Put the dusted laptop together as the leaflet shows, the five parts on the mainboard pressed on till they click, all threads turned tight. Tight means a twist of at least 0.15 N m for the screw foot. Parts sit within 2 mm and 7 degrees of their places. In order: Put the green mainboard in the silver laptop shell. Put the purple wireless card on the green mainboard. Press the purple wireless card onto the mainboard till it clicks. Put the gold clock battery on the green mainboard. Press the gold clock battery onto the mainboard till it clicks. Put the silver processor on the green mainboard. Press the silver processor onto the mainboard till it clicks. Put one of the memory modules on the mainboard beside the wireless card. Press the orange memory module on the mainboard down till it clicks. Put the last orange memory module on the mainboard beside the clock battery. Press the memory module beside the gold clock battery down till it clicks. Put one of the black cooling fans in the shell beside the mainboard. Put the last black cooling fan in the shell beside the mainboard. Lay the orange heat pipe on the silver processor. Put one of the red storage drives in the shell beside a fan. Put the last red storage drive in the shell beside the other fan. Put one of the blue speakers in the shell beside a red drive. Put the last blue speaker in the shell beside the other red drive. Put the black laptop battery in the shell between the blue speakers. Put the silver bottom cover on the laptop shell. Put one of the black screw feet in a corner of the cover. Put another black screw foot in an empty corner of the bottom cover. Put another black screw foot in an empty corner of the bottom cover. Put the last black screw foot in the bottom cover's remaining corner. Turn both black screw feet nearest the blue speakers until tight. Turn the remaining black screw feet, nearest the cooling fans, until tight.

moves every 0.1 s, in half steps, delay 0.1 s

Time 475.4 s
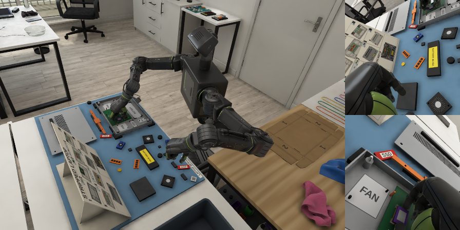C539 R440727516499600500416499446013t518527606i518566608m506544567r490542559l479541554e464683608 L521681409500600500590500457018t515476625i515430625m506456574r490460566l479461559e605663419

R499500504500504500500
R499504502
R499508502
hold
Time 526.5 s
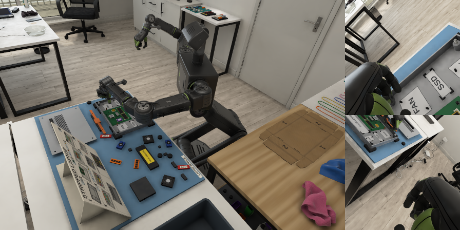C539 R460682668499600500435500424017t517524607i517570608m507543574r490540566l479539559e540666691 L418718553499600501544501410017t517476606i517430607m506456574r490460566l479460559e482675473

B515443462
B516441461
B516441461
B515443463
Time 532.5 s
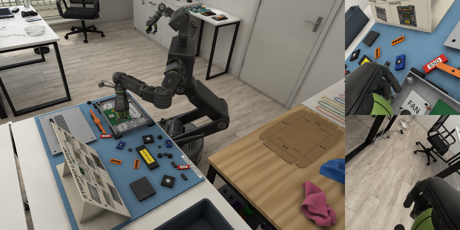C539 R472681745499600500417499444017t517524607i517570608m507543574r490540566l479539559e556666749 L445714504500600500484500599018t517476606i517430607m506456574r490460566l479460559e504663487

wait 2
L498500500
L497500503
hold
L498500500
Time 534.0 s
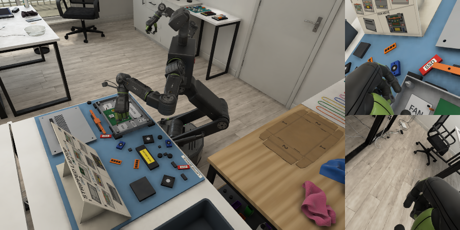C539 R472681745499600500417499444017t517524607i517570608m507543574r490540566l479539559e556666749 L446714502500600501504499600018t517476606i517430607m506456574r490460566l479460559e511672486

L508502482500516500500e534518498
L521500450500506500500e557528499
L533498422500490500500e566526501
L537500420500466500500e542510503
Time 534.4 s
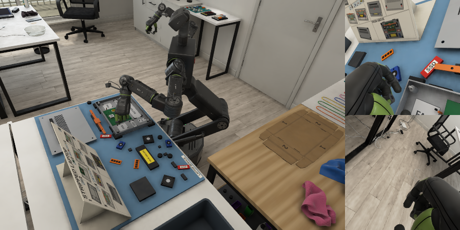C539 R472682745499600500417499444017t517524607i517570608m507543574r490540566l479539559e556666749 L448714496500600500514500599018t517476606i517430607m506456574r490460566l479460559e519676486

L533500429500448500500e516486498
L528500436500440500500e503476497
L529500438500440498500e497466497
L528496436498440499500
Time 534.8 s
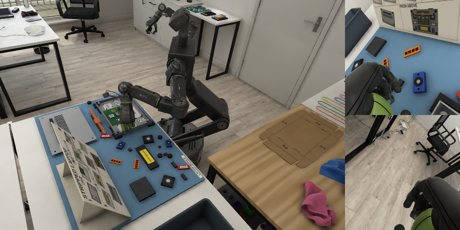C539 R472681745499600500417499444017t517524607i517570608m507543574r490540566l479539559e556666749 L457714479500600501475499597018t517476606i517430607m506456574r490460566l479460559e525673486

L528498436498440499500
L529498438500440500500
L529498438500440500500
L528498436498442500500
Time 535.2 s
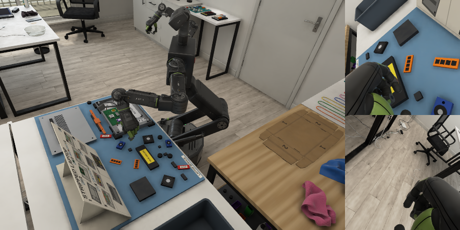C539 R472681745499600500417499444017t517524607i517570608m507543574r490540566l479539559e556665749 L462714466500600501439499580018t517476606i517430607m506456574r490460566l479460559e523667485

L528498436498442499500
L529498438500440500500
L526498443500444500500
L520498452500456500500e472486504
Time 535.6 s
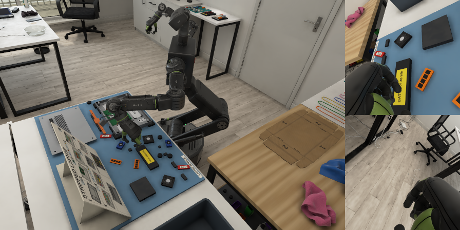C539 R472681745499600500417499444017t517524607i517570608m507543574r490540566l479539559e556665749 L469714452499600501411499545018t517476606i517430607m506456574r490460566l479460559e519662485

L516498461498464499500e472486504
L515496466498468499500e472488504
L511516469500470500500e472504504
L512552471500474500500e473540500
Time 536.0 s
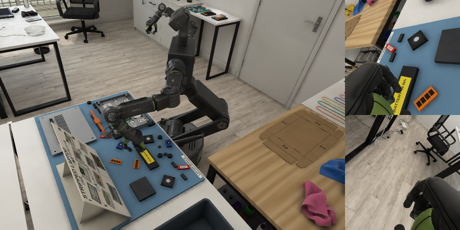C539 R472681745499600500417500444017t517524607i517570608m507543574r490540566l479539559e556666749 L473714443499600501401499516018t517476606i517430607m506456574r490460566l479460559e512659486

L509570477498480500500
L502562489
L500538498
hold
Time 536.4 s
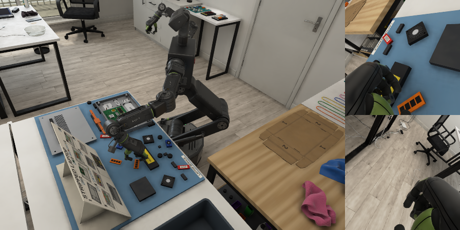C539 R472681745499600500417500444017t517524607i517570608m507543574r490540566l479539559e556666749 L475727438499600501400499501018t517476606i517430607m506456574r490460566l479460559e508668486

hold
hold
hold
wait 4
L499508502500500498500
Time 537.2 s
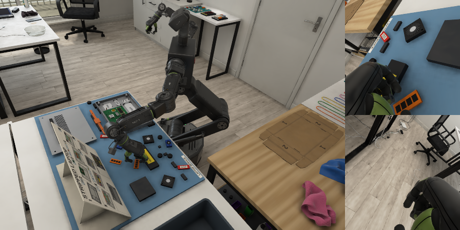C539 R472681745499600500417499444017t517524607i517570608m507543574r490540566l479539559e556666749 L475728438499600500400499502018t517476606i517430607m506456574r490460566l479460559e508668486

L499518502
L499522502
L498520500
L498512500
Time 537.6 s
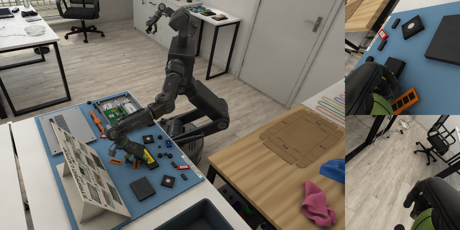C539 R472681745499600500417500444017t517524607i517570608m507543574r490540566l479539559e556666749 L475732439500600500400500502018t517476606i517430607m506456574r490460566l479460559e507670486

hold
L499498502500500498500
hold
L498498500
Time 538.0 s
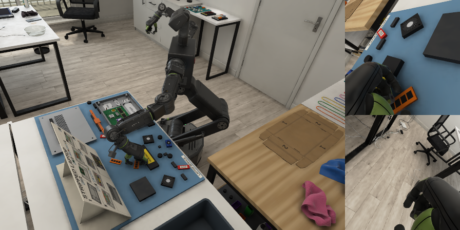C539 R472681745499600500417499444017t517524607i517570608m507543574r490540566l479539559e556666749 L475733439500600500400500502018t517476606i517430607m506456574r490460566l479460559e507671486

hold
hold
Lt500495500i500505500
hold
hold
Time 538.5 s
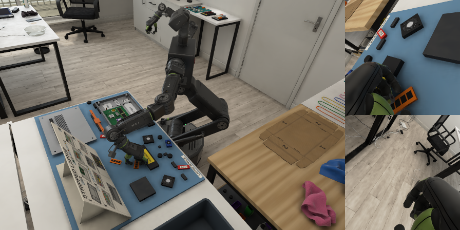C539 R472681745499600500417499444017t517524607i517570608m507543574r490540566l479539559e556666749 L475733438500600500400500502017t517476606i517431607m506456574r490460566l479460559e507671486

Lt500498500i500505500
hold
Lt500498500i500505500
Lt500501499i500501499
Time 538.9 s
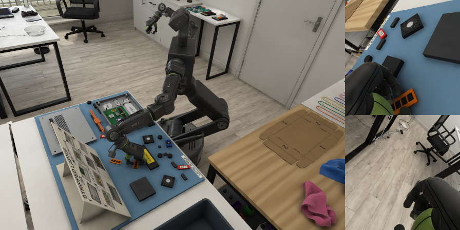C539 R472681745499600500417499444017t517524607i517570608m507543574r490540566l479539559e556666749 L475733438500600500400500502010t517472607i518436608m506457574r490460566l479460559e507671486

Lt500498498i500503498m500500498r500500498l500500498
L498498500m500500497r500500497
L498490500t501496499i501504499m500500497l501500497
L499480502t500497499m500500497r500500497
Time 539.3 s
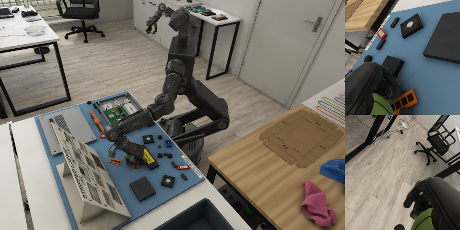C539 R472681745499600500417500444017t517524607i517570608m507543574r490540566l479539559e556666749 L475733438500600500400500502010t517472606i518437608m506456573r490460564l478460558e507671486

L499468502m500500497r500500497l501499498
L500460500m500500497l500500498
L500458500m500500497r500500497l500500498
L500462502
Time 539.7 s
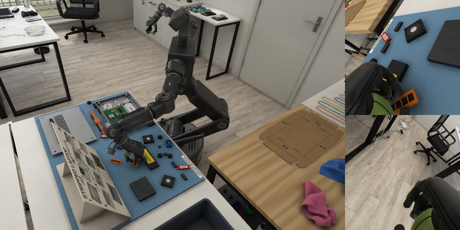C539 R472681745499600500417500444017t517524607i517570608m507543574r490540566l479539559e556666749 L475726438500600500400500502010t518471607i518436608m506456568r490460561l479460555e508668486

L499464502m500499498r500499498l500499498
L496462501
L494466501
Re497510503 L496478501m500500499r499499499e497480503
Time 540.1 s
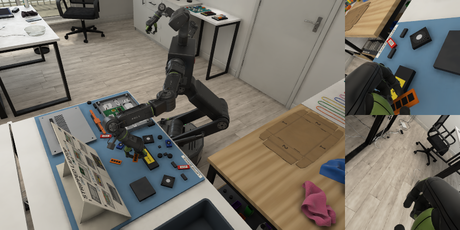C539 R472681745499600500417500444017t517524607i517570608m507543574r490540566l479539559e556665749 L475719439500600500400500502010t518471607i518436608m506456566r491459559l479459553e508665486

Le493488504
Re496508501 Le497494503
hold
hold
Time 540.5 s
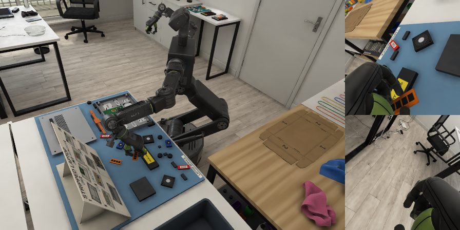C539 R472682745499600500417499444017t517524607i517570608m507543574r490540566l479539559e556667749 L475717439501600500400501501010t518471607i518436608m506456565r490458558l478459553e507662486

hold
hold
hold
B495501505
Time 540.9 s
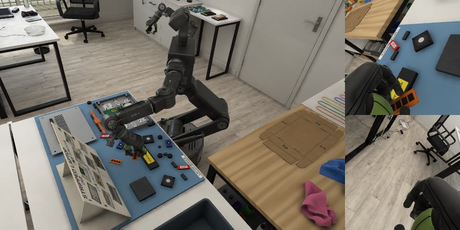C539 R472681745499600500417499444017t517524607i517570608m507543574r490540566l479539559e556666749 L475717438500600500400500502010t518471607i518436608m506456565r490458558l478459553e508662486

B483503516
B469506530
B458508541
B454509545
